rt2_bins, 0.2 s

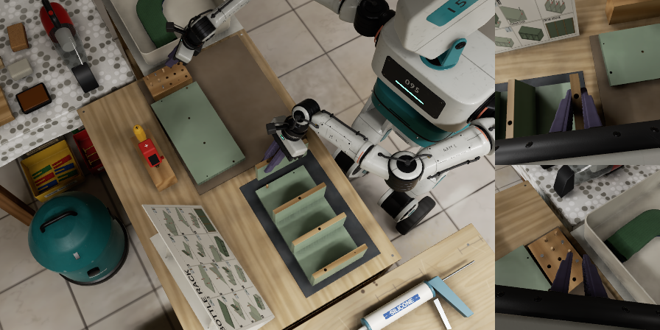R 499 -696 97, 31 -47 -83, -83 -55 -1, 20. L 526 -172 121, 48 -11 -87, -21 -98 1, 16. Base. Camera 937 314 1628, -22 -32 -92, -75 66 -5

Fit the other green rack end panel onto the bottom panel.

0 128 126 127 127 128 128 214 128 128 128 128 128 128 255 128 128 128
